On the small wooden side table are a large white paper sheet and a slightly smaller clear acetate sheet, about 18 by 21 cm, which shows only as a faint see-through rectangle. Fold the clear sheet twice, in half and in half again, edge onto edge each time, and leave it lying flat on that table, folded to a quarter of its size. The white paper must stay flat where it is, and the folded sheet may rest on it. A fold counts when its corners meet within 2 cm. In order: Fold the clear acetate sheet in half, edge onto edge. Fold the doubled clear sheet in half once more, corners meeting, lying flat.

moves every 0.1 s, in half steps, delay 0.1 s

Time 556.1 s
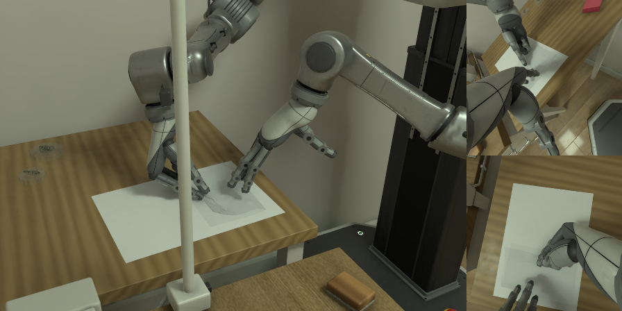C529 R486630450574565485433572481000t517544636i520557636m507548568r489547560e502572545 L529624460530595507594470516104t506532623i528357617m505334610r484356617e617599436

R518498514500528500500t501509497r500499503 L506486454500536500500
R522498517500534500500t501510497m500499503 L502488454500536500500
R524500517500536500500i501490497 L498488453500536500500
R524500517500536500500t502512496i502489496 L496490455500536500500
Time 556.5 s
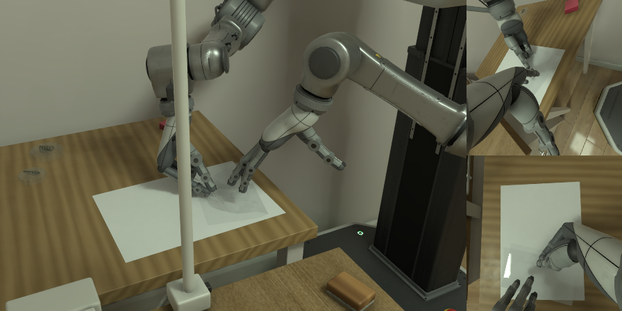C529 R490630452569566469430571496000t517543636i518556636m507548571r489545563e506578551 L530621448531595497594469486104t506532623i528357617m505334610r484356617e618593422

R524498517500538500500t502513496i502488496m500501499r500500499e530530532 L494492453500538500500
R524498519500538498500t502515495i502487495m500501498r500501498e530528530 L492494455500538500500
R524500519500536498500t502517495i502486495m500501497e525522529 L488494454500536500500
R524500517498536500500t502518494i503485494r500501498e519518529 L485496456500536500500
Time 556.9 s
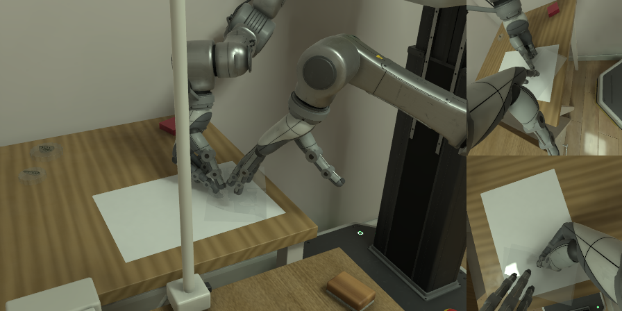C529 R494630455558566451432572516000t517542636i518556636m507548570r489546562e513585559 L528620438529595488586469460104t506532623i528357617m505334610r484356617e616585411

R524498515498536500500t502516495i503486495m500500498e523520523 L485498460500536500500
R526498515500536500500t502512496i502490496e536524515 L483500462500536500500
R528500516500538500500t502513496i501488496m500500501e545526510 L480502463500536500500
R528500516500538500500t502515495i501488495m500500501 L480502465500536500500
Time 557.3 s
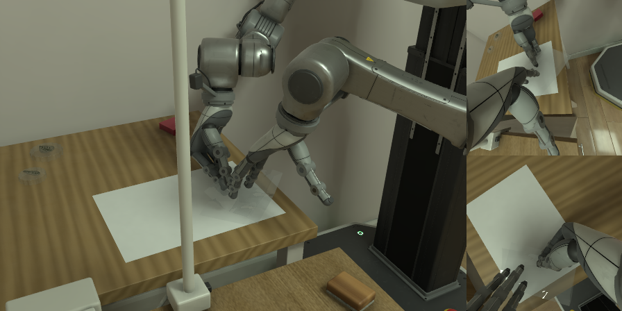C529 R499630457542565437439572534000t517542636i519555635m507548568r489547561e519590564 L524620428525595481572469438104t506532623i528357617m505334610r484356617e613578402

R526500515500536500500t502516495i501487495 L480504469500536500500
R525498513500536500500t502517495i501485494m500500499 L479506473500536500500
R527498513500538500500t502517495 L477508477500538500500
R526500515500538500500t502517494 L478508481500534502500
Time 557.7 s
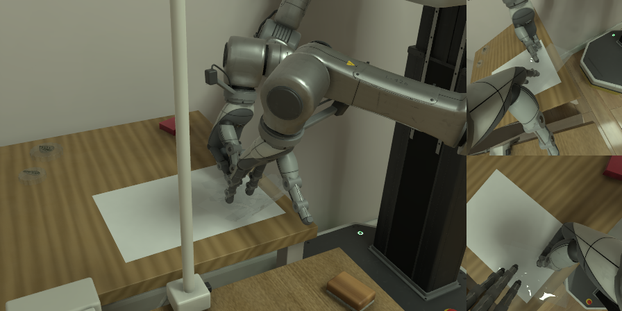C529 R503630460523565428451572549000t517543636i518556636m507548568r489547561e530596566 L520622421519595475552469421104t506532623i528357617m505334610r484356617e607572397

R527500513500536500500t502517494i503484494 L487504490500520502500
R527500511500536500500t502516494 L496500499500508500500
R525498511500530500500t502517494
R519498508500524500500t502517495
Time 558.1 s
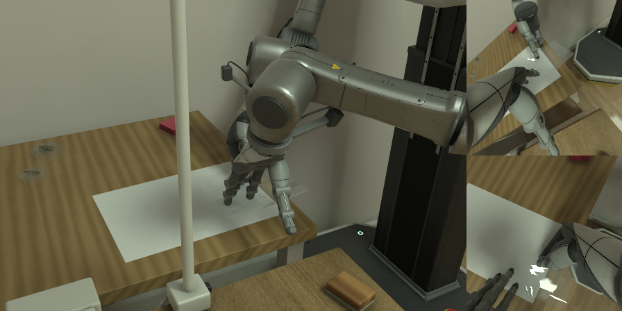C529 R508630462503565424466572561000t517543636i519556636m507548568r489547561e542600564 L517623419515595473541469414104t506532623i528357617m505334610r484356617e602569396

R509500505500514500500t501513496i501488496
Rt502510497i501491497m500500501r500499501
Rm500500502r500499502
Rm500499503
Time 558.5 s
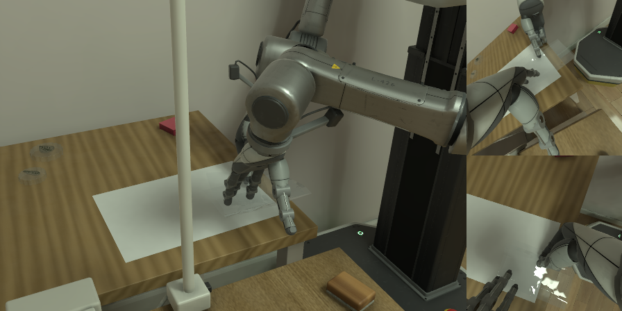C529 R509630463497565424471572563000t517542636i518555636m507548568r489546561e548601563 L517623419515595473541469414104t506532623i528357617m505334610r484356617e602569396

Rr500499502
Rm500500502
Rm500500501 L502500502
R502494498t501505498i500497499m500500503r500500502 L502516502
R504490497t499495499i498509501m500499506r500499505 L500532502
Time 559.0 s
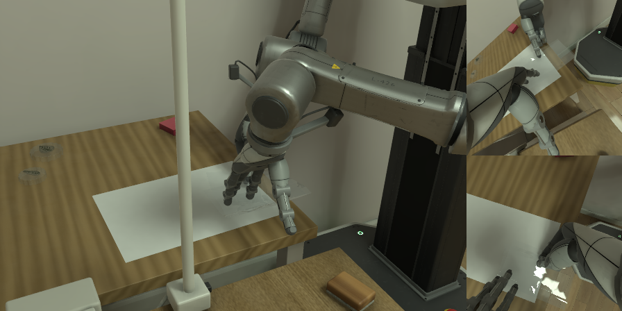C529 R509630463497565424471572563000t517542636i519555636m507548571r489545563e547601563 L517623419515595473541469414104t506532623i528357617m505334610r484356617e602569396

R505490495t498488499i497519501m500500507r500498507 L502530498
R504488501t498487499i497522501m500500506r500499506 L504520499
R502482518505502507500
R501478538511506511500t499496499i500504498 L502504500498500500500
